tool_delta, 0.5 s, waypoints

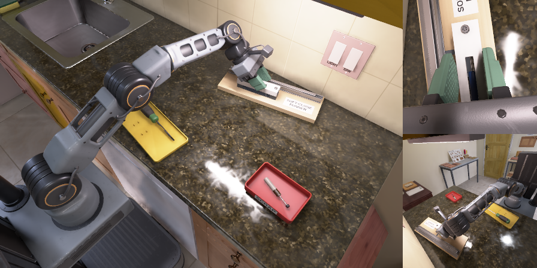R 178 621 663, 63 71 -33, -49 2 -87, 31. Base. Camera 686, -2 80 59, 100 3 0

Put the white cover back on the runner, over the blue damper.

R495499505500500500494
